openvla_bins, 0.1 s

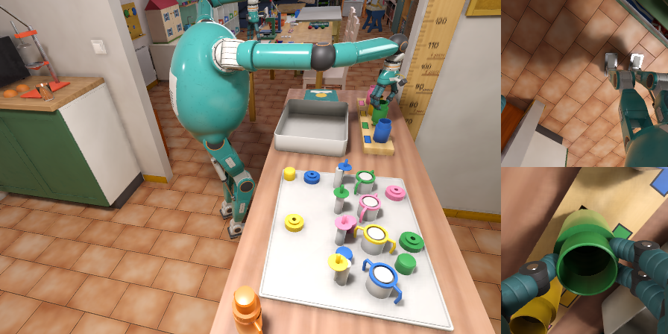R 553 -265 1135, 8 78 62, -92 30 -26, 35, tips 0 -26 144, 12 27 146, -12 27 146. L 24 -751 1594, 7 79 60, 35 55 -76, 126, tips 0 75 145, 12 -74 147, -12 -74 147. Base. Camera 1475, -6 -79 -61

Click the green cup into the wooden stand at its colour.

128 128 128 128 128 128 42 128 128 128 128 128 128 128 128 128 128 128 128 128 128 128 255 128 128 128 128 128 128 128 128 128 128 128 128
